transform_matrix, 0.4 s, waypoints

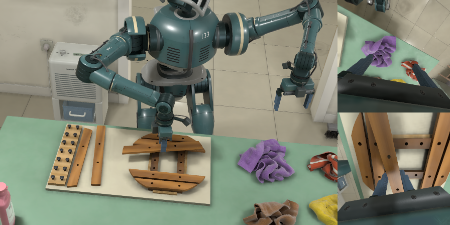R 435 -150 862, 0 0 -100, 100 -3 0, 34. L 437 338 1018, 0 0 -100, 0 100 0, 110. Base. Camera 1766 -457 2218, -73 18 -66, 18 98 6
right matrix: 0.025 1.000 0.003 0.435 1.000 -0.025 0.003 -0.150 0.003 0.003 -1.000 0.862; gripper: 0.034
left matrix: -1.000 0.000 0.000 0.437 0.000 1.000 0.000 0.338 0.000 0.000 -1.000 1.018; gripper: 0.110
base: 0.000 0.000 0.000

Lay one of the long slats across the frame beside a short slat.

right matrix: 0.240 0.971 0.003 0.435 0.971 -0.240 0.001 -0.124 0.001 0.003 -1.000 0.851; gripper: 0.021
